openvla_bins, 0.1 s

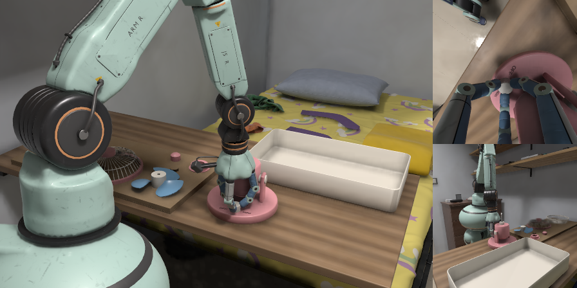R 46 144 1108, 2 89 46, 33 -44 83, 19, tips 0 -16 145, 16 9 146, -15 8 145. Base. Camera 628, 0 -91 -41

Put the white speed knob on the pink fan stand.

128 128 128 128 128 128 20 128 120 131 138 135 133 119 134 133 128 128 128
